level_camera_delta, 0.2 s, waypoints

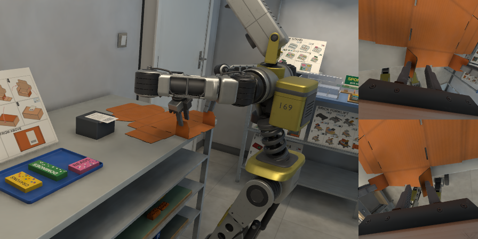R 184 464 1593, -24 91 -35, 52 42 74, 35. L 65 465 1420, 24 91 35, 52 -42 75, 36. Base. Camera 540, 3 31 95, 100 -10 0

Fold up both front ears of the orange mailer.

R484509477500500500499 L516509523500500500499 B500500500
